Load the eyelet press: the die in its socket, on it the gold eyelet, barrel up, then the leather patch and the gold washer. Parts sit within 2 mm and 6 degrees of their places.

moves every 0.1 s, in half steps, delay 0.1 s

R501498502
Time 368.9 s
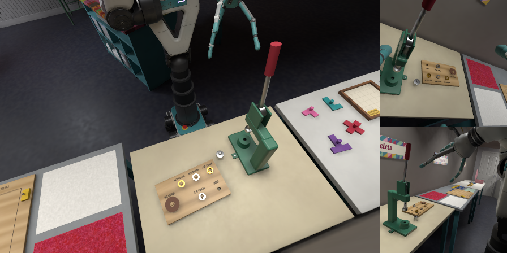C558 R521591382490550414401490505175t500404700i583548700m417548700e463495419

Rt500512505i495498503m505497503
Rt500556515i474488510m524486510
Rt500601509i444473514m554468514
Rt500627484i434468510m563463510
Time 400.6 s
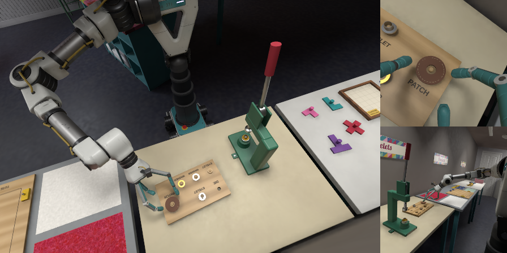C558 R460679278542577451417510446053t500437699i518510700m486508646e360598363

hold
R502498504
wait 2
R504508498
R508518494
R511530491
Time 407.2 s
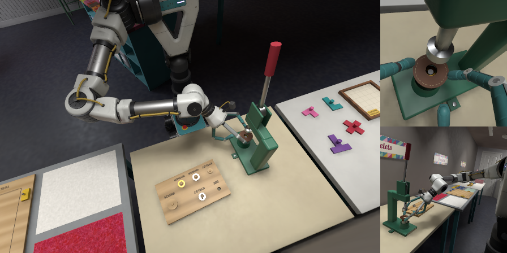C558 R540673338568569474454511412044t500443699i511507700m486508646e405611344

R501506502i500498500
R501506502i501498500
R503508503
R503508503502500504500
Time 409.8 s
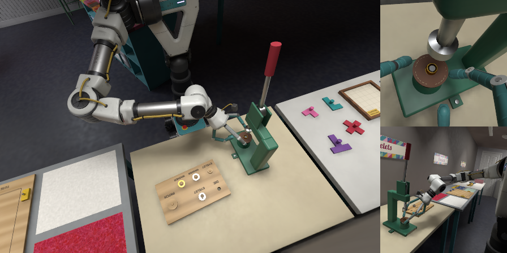C558 R540677338564573476454510412050t500438699i514508700m486508646e407610343

R449450513500504500500
R428442510502508499500
R407452491504516498500
R389470468508526499500e391472529
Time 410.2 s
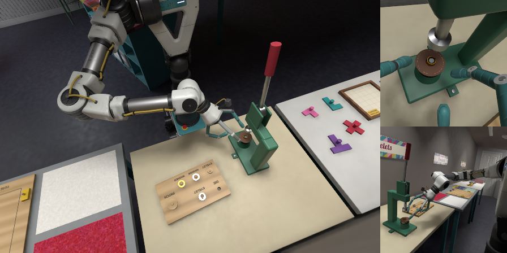C558 R534671339563573475453510412052t500438699i517510699m486508646e401607343

R379490444512534497500e385474537
R374502433514538496500e387480545
R374510427514540496500
R375512424514542498500
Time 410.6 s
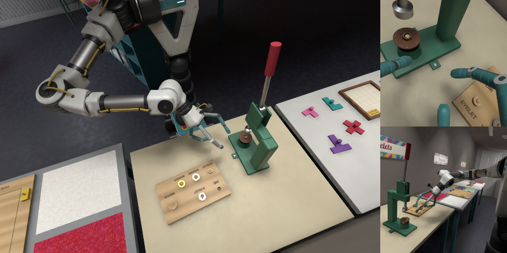C558 R513668331560574468438516423052t500437699i517510699m486508646e384603348

R375514424516542497500
R377512424516542496500
R374512423514542496500
R377514424514542496500e428480552
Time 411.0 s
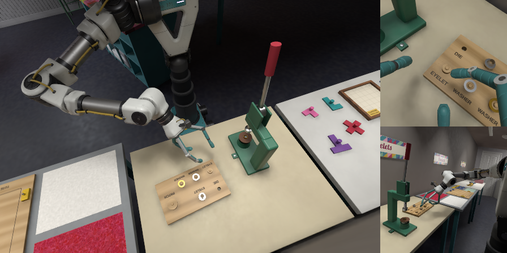C558 R494670318553576462423524440052t500437699i517510699m486508646e370602356

R383520423514540496500e441484546
R397528426512538497500e456488536
R429538439510528498500
R463542457506518500500
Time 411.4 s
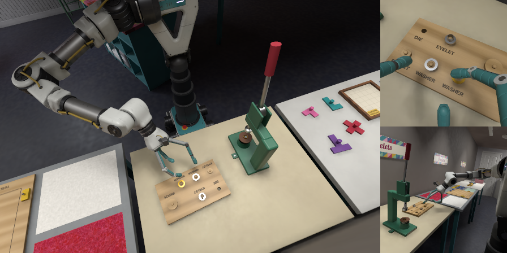C558 R475674306546578457413529460052t500437699i517510699m486508646e360599363

R485534476
hold
hold
hold
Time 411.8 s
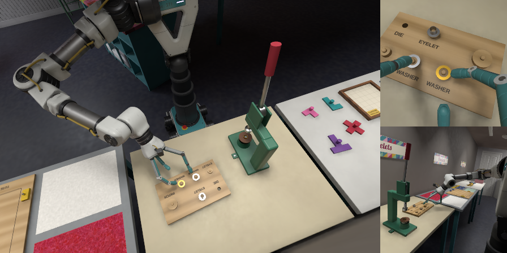C558 R472679301544579456411530465052t500437699i517510699m486508646e359601364

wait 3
R503496503
hold
hold
Rt500524500i506504500
hold
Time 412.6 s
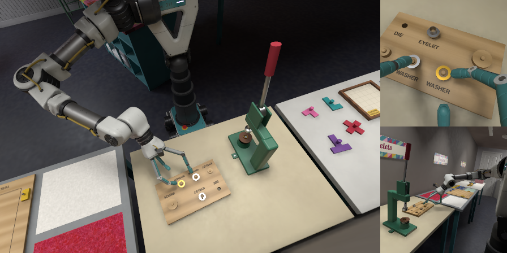C558 R472679301544579456411530465052t500439700i517510699m486508646e360601364

Rt500521500
Rt500516500
hold
hold
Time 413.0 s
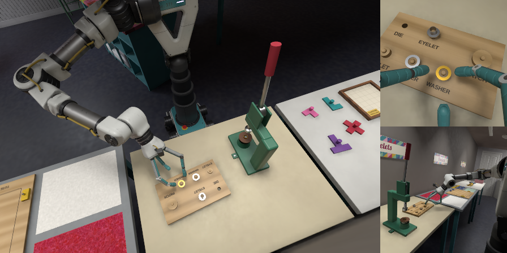C558 R472679301544579456411530465035t500470700i523514699m486508646e360601364

Rt500501500
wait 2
R506508498
R510518494
R512530493
R512536493
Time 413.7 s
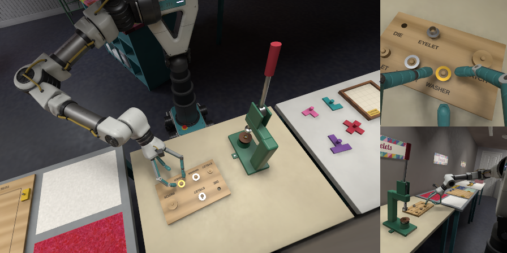C558 R472680300544579456411530465033t500473700i523514699m486508646e360601363

R507534497
R504528500
R504516500
R503508503
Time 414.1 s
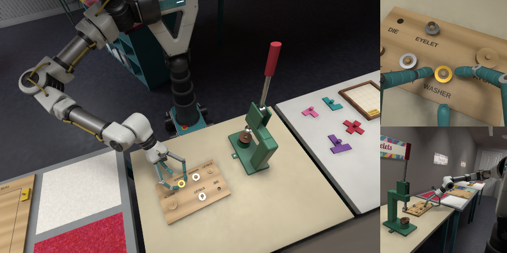C558 R473686299544579456411530465033t500473700i523514699m486508646e362604362

hold
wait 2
R501498502t500502500i499499501
hold
Rt500502500i498499500
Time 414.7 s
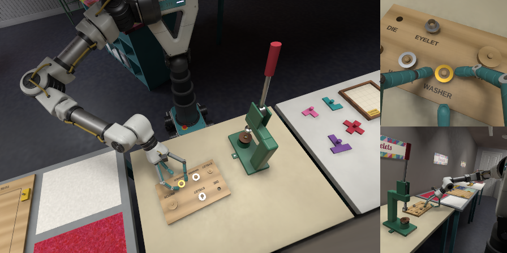C558 R474687299544578456411530465033t500474700i523514700m486508646e363605362

Rt500502500i497498500
Rt500502500
Ri498498500
Rt500501500i497498499
hold
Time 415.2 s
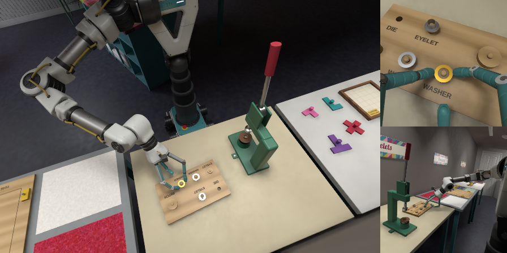C558 R474687299544579456411530465028t500477700i520512700m486508646e363605362

Rt500502500i497498499
Rt500503499
hold
hold
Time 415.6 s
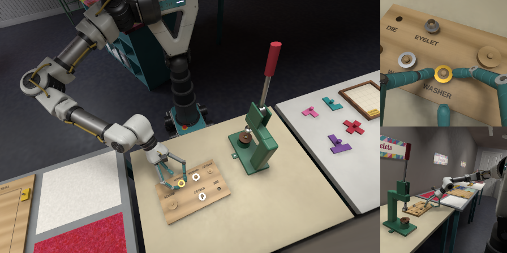C558 R474687299544579456411530465027t500477700i519511700m486508646e363605362

R502482504i498497500
R504466505t500501500
R514444512497498499500
R527436523497494497500
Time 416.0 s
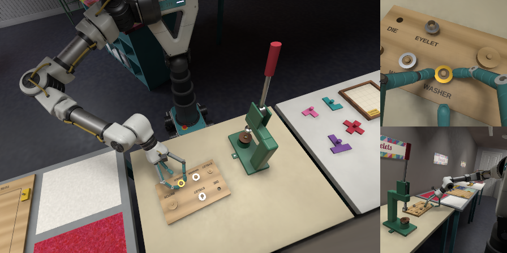C558 R474686299543579456411530466027t500478699i519511700m486508646e362604362

R555444544496490495500e507488491
R580458562495484493500e519498483
R602474577494480492500e531508476
R608480582494478490500
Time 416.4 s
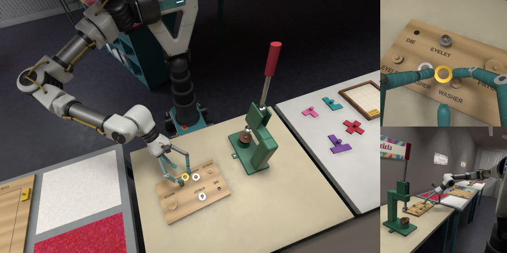C558 R480677304547577456413531461027t500477700i518511700m486508646e363602361

R613484587494478490500
R611486588493478488500
R613486587493478488500
R613486587493478488500
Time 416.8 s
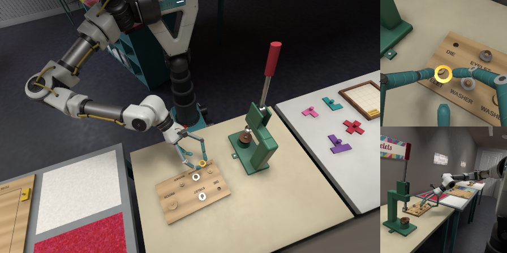C558 R498675317556573460420534450027t500477700i518511700m486508646e371606357

R613486587494478490500e565534473
R613486587494478490500e569532473
R613488587494478490500e574534475
R612488585493478488500e578536480
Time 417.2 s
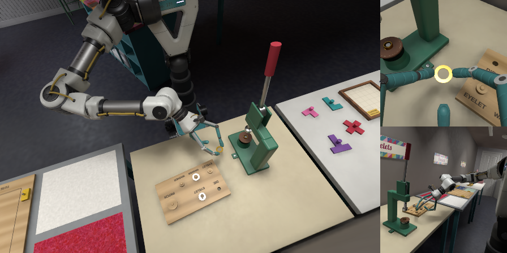C558 R516672330565568464429536440027t500477700i518511700m486508646e381612352

R612496575494480490500e581538481
R609504558494484492500e584536484
R593514535495488493500
R572518516
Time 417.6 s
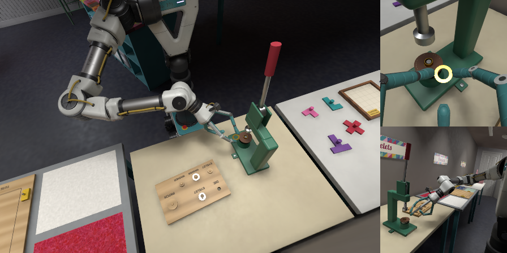C558 R533671342572563469438538432027t500477700i518511700m486508646e394617349

R543514504
hold
hold
hold
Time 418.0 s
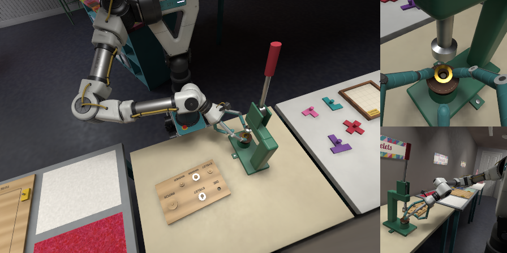C558 R542674344574561471440538429027t500477700i518511700m486508646e402621348

hold
R501500502
hold
R501504502
R501504502
R503506501
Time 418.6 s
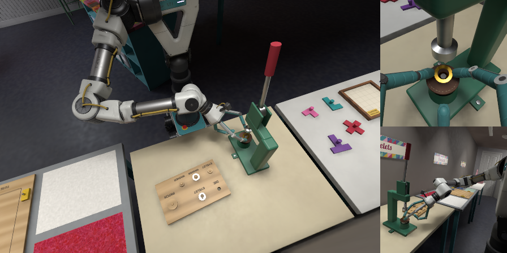C558 R543674344574561471441538429027t500477700i518511700m486508646e402621348

R503504503
hold
hold
hold
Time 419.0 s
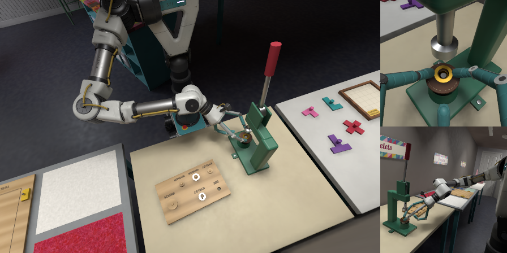C558 R543675344574561471441538429027t500477700i518511700m486508646e402622348

hold
hold
Rt500497500i502501500
hold
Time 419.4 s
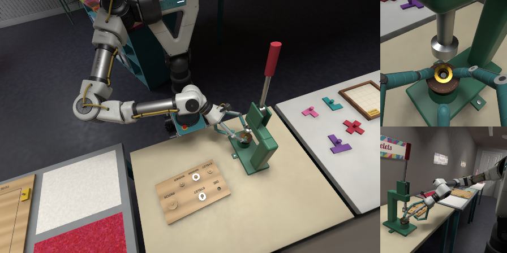C558 R543675344574561471441538429027t500477700i519511700m486508646e402622349

Rt500497500i502501500
Rt500497500i502501500
Rt500497500
Rt500497500i502501500
Rt500497500
Rt500497500
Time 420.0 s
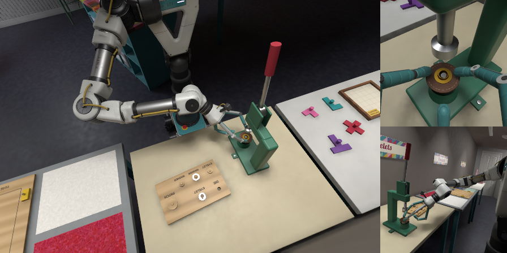C558 R543675344574561471441538429034t500471700i522513700m486508646e402622349

Rt500497500i502501499
Rt500497500
Rt500497500i502501500
Rt500497500i503501500
Rt500497500i503501500
Rt500497500i503501500
R499498503t500493500i510506500
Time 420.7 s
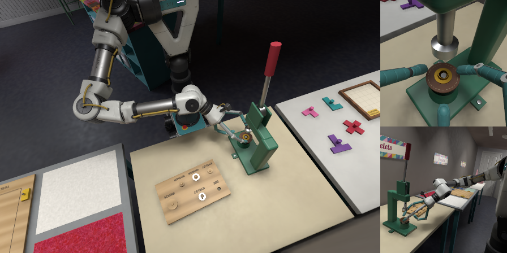C558 R543675344574561471441538429042t500464700i527515700m486508646e402622348

R490490506i510506500
R477478512
R460464519
R444452526
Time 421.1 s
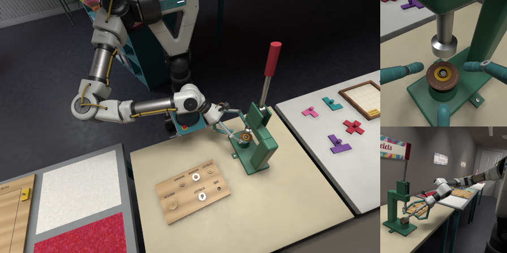C558 R541674344574561471441538429054t500458700i536521700m486508646e401621349

R426444531
R415440536
R412440539e412452517
R416444537
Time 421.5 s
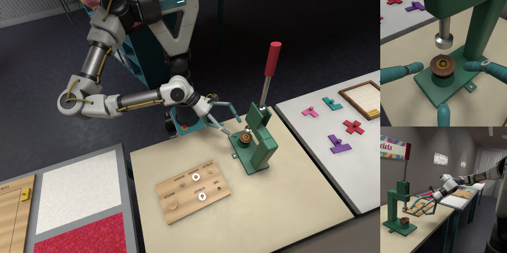C558 R529666349574561471441538429054t500458700i537521700m486508646e391617350

R431454531
R447466524501500502500
R469478515
hold
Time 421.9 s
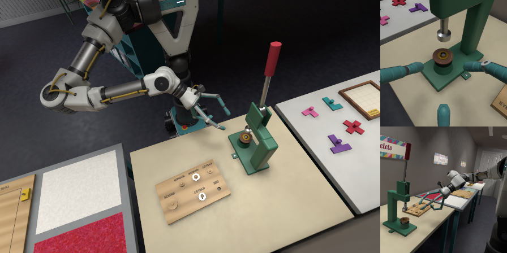C558 R518659353574561471440538429054t500458700i537521700m486508646e380611353

R496494506
hold
hold
hold
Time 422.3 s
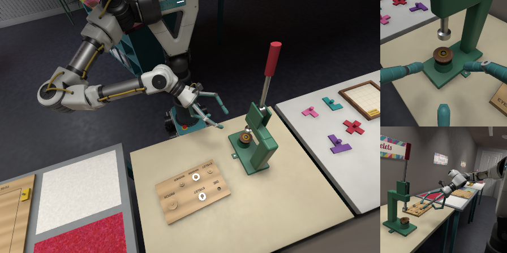C558 R517658354573561471440538429054t500458700i537521700m486508646e378610353

hold
hold
hold
hold
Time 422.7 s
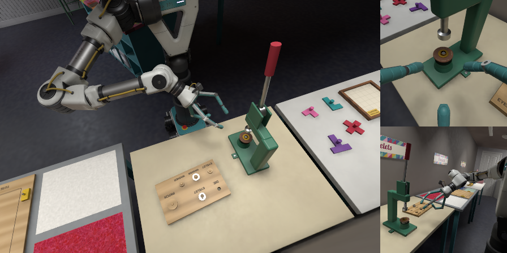C558 R517658354573561471440538429054t500458700i537521700m486508646e378609353

hold
hold
hold
hold
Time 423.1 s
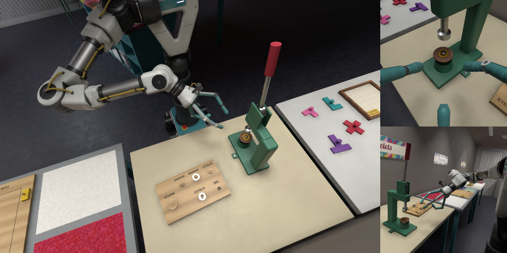C558 R517658354573561471440538429054t500458700i537521700m486508646e378609353

done
